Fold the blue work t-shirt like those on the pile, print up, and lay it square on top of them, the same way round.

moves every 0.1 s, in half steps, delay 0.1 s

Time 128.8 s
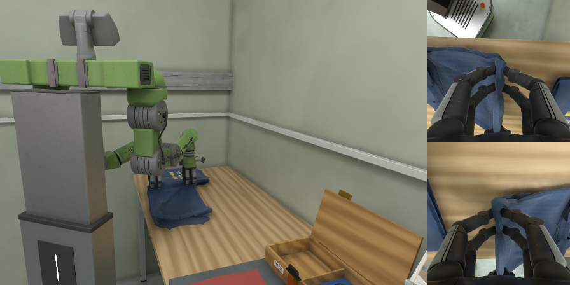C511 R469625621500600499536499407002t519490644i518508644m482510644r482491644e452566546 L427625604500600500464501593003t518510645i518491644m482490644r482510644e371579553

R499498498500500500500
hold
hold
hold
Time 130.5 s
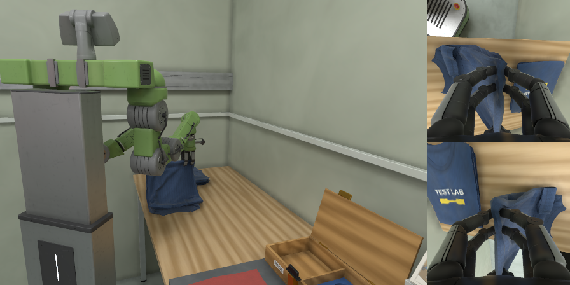C511 R465600632491597523536525410002t519489645i518507644m482510644r482490644e453560546 L423600616491597523465475590003t518510645i518491644m482491644r482510645e375568554

R493452515514502505500 L491452519514500505500
R493450518514502505500 L493452518515502507500i500529483
R493452518514500505500 L493452518515502507500
R493452515514500505500e504498505 L493452518514500505500e503472500
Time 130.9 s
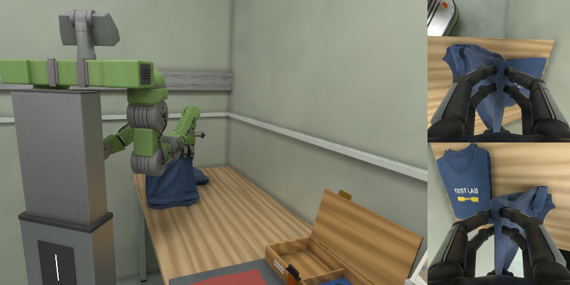C511 R464590637488594532534534412002t519489645i518507644m482510644r482490645e454558546 L422590620487594532466466588003t518510645i518491644m482491644r482510645e376564555

R495452514514500505500r500531481 L493452518514500505500e504478502
R495452514514502505500m500470482 L493452515514502505500e507486502
R493454515514502505500e504488505 L493454515514502505500t500478488r500468481e510496507
R493452515514502505500e504486505 L493452515514500505500e513496508
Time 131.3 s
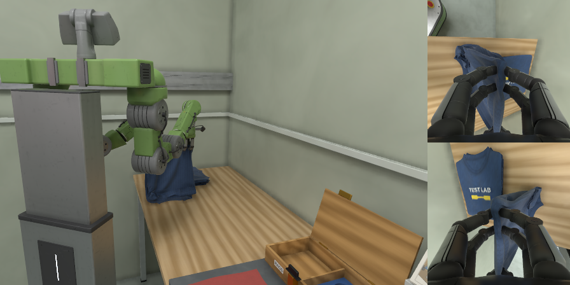C511 R463580640484590540532543416002t519489645i518507643m482509644r482490645e455558548 L420580624484590541469456584003t518511645i518492643m482491644r482510645e377559555

R492454513514500505500t500522488e505488506 L493454515514500505500e511492509
R495454514514500505500i500472483e506492508 L493454515512502503500i500529483e509488506
R495454514512502503500e503488508 L495454516512502503500m500531481e509490509
R494456512511502505500 L493456518512502503500r500468480e511492509
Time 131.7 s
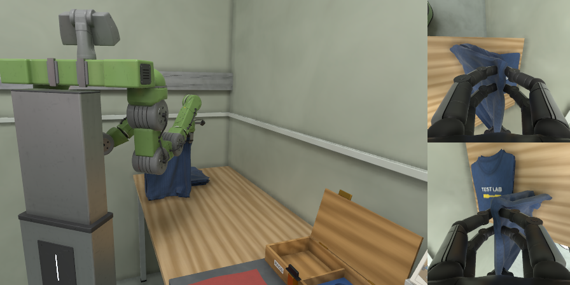C511 R462571644482585549530552420002t519489645i518507643m482509644r482490645e455555548 L419571628482585549471448580003t518511645i518492643m482491644r482510645e379557556

R494458512510502503500 L492458516511502505500e510492510
R495458514510502503500 L492460516510502503500
R495460514510502503500 L493460518510502503500
R495460511510504503500 L493462518508504501500
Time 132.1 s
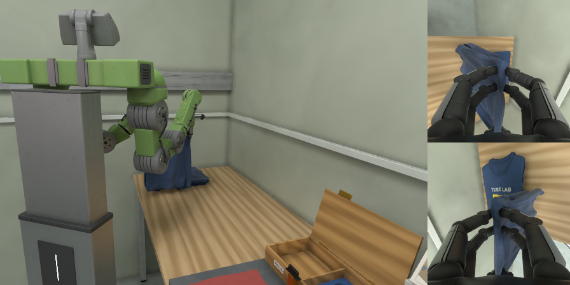C511 R461562647481582554527558423002t519489645i518506643m482509644r482490645e456553550 L418562632481581555473442577003t519511645i518492643m482492644r482511645e381555558

R496462508508506501500 L493462518508506501500
R494462509507506502500 L493462518507506502500
R494462509507506502500 L491462519507506502500
R496464508507508502500 L491464519507508502500
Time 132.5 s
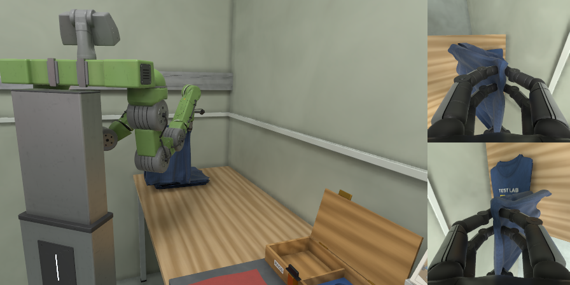C511 R460555650481578560523562425001t519489645i518506643m482509644r482490645e456551552 L417555636481578560477437574003t519511645i518492643m482492644r482511645e382553560

R498466507506510501500 L493466520507510500500
R498466507506510501500 L493468520506510501500
R495466506506510501500 L493468520506510501500
R496470505506510501500 L494470519506510501500
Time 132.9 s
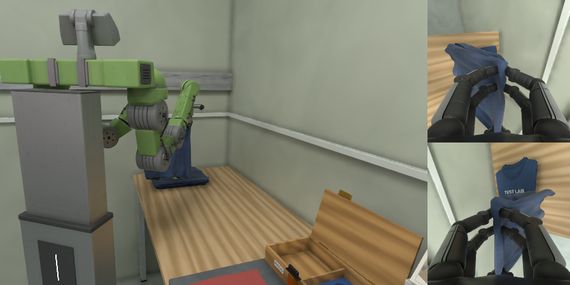C511 R460548652484576563518565426001t519489645i518506643m482509644r482490645e456548554 L416548641484575564482434573003t519511646i518492643m482492644r482511645e383551562

R497480502 L494480512
L497490502
hold
hold
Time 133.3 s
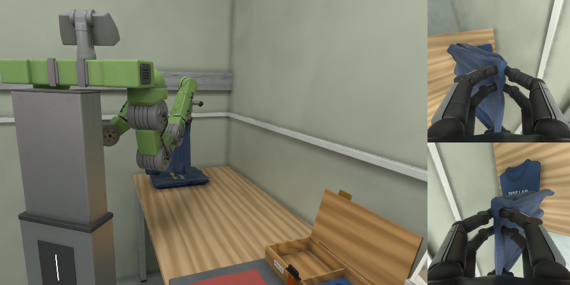C511 R460544653487574566514567427001t519489645i518506643m482509644r482490645e455547555 L415544644487574566486433573003t519511646i518492643m482492644r482511645e383550564

hold
hold
R499498496
hold
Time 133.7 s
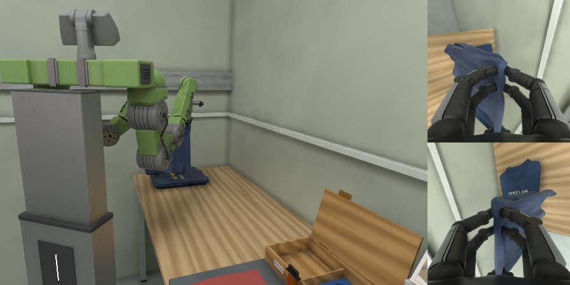C511 R460544653487574566514567427001t519489645i518506643m482509644r482490645e455547554 L416544644487574566485433572003t519511646i518492643m482492644r482511645e383550564

hold
R498498497
hold
hold
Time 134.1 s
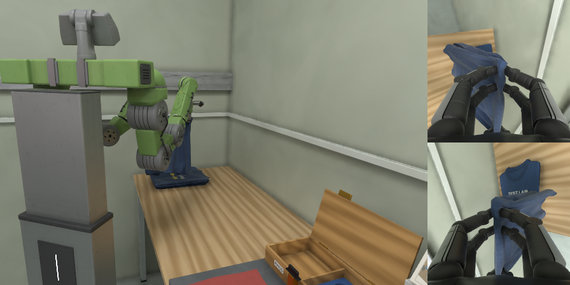C511 R460544653487574566514567427001t519489645i518506643m482509644r482490645e455547554 L416544644487574566485433572003t519511646i518492643m482492644r482511645e383550564

hold
hold
hold
hold
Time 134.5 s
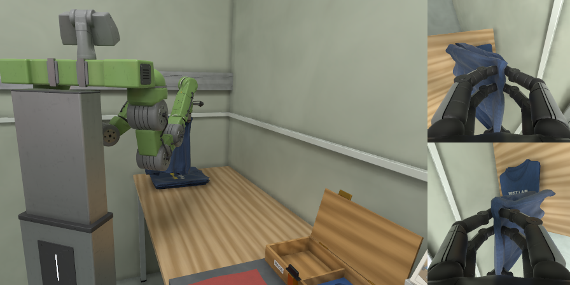C511 R460544653487574566514567427001t519489645i518506643m482509644r482490645e455547554 L416544644487574566485433572003t519511646i518492643m482492644r482511645e383550564

hold
hold
hold
hold
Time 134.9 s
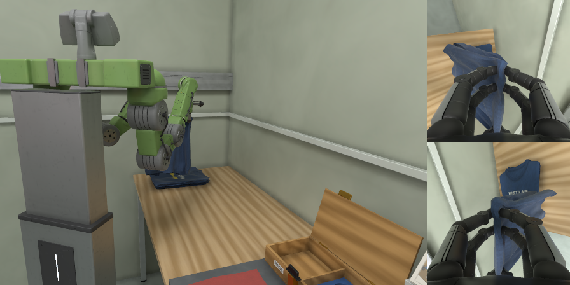C511 R460544653487574566514567427001t519489645i518506643m482509644r482490645e455547554 L416544644487574566485433572003t519511646i518492643m482492644r482511645e383550564

hold
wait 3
R498498497500502500500 L497498500500502500500
R498496497500508500500 L494498509500508500500
R496496495499516498500 L493496520499516498500
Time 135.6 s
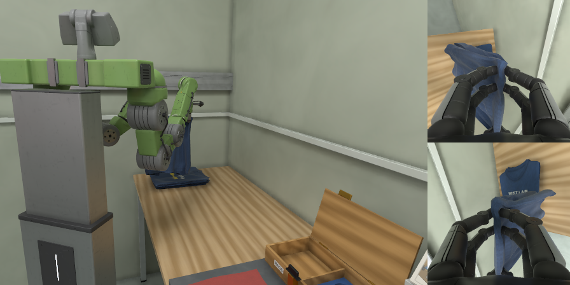C511 R460544653487574566514567427001t519489645i518506643m482509644r482490645e455547554 L416544644487574566486433573003t519511646i518492643m482492644r482511645e383550564

R494496495499520498500 L490496527499520498500
R491496494498520501500 L488496528498522501500
R492496496498520501500 L490496527498522501500
R494496495499522498500 L493496525500520500500
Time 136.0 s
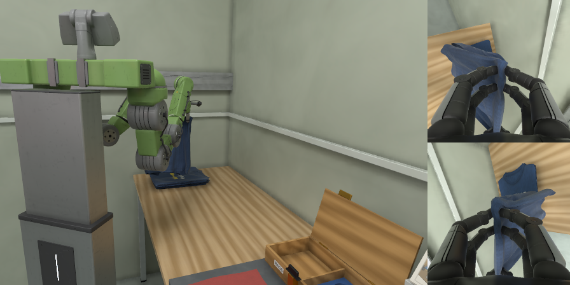C511 R459544652495575566505566425001t518489645i518506643m482509644r482490645e452547554 L414544650495575566495434575003t519511646i518492643m482492644r482511645e381551567

R494496495499522498500 L493496525499520498500
R492496493500520500500 L494496526499520498500
R491496494498520501500 L494494526500520500500
R492496496498520501500 L494496526500522500500
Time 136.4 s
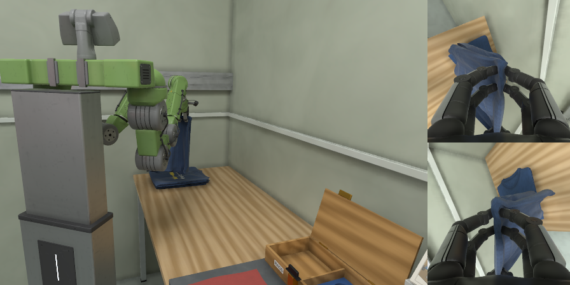C511 R459543652505575565494566425001t518489645i518506643m482509644r482490645e449547554 L414543656505576565506435576003t519511645i518492643m482492644r482511645e378550571

R492496496497522500500 L494496526500522500500
R489496495499522498500 L497496527500520500500
R489496495500520500500 L497496527499520498500
R489496495498520501500 L496496525499520498500
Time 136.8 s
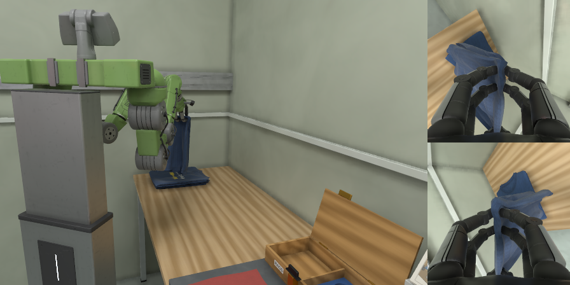C511 R457543651515576563483565425001t518489645i518506643m482509644r482490645e446546554 L413543662514576563517436574003t519511645i518492643m482492644r482511645e376550576

R489496495498520501500 L498496524500522500500
R489496495498522501500 L500496524500522500500
R488496497498522501500 L499494526500520500500
R488496497498520501500 L499496526500520500500
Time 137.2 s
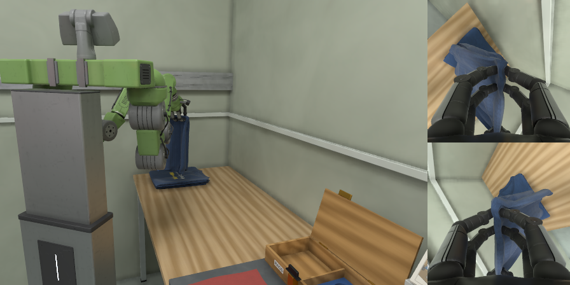C511 R455542651523577559472564428001t518489645i518506643m482509644r482490645e442545555 L413542668523577559528436572003t519511645i518492643m482492644r482511645e374548581

R486496495500520500500m500470482 L500496524500520500500
R486496495500520500500 L502496526500520500500
R485496496498520501500 L503496525500520500500
R486494498498520501500 L502496523500522500500
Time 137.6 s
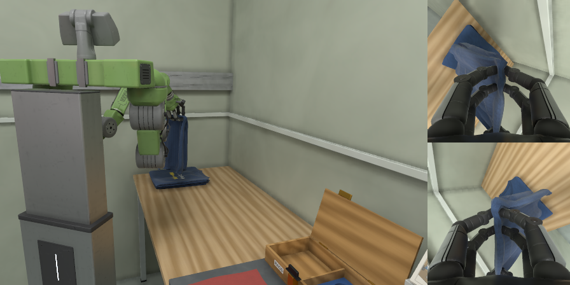C511 R453542651531578555462563432001t518489645i518506643m482509644r482490645e439543557 L414542673531578555538437568003t519511645i518492643m482492644r482511645e372545586

R486496498498522501500 L504496522500522500500
R486496498500522500500 L502494523500520500500
R484496499500520500500 L505494524500520500500
R486496498498518501500 L505496521500520500500
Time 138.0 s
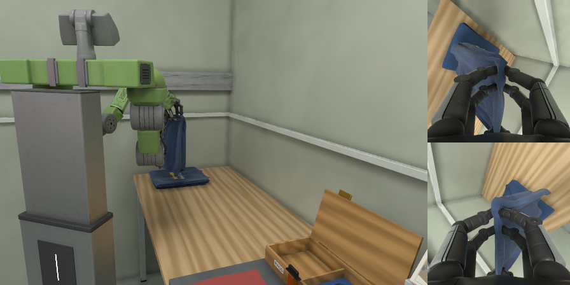C511 R450541651538578549451562438001t518489645i518506643m482509644r482490645e435539559 L415542679538578549548438562003t519511645i518492643m482492644r482511645e370541592

R490498497498512501500 L503496510
L501496502
hold
hold
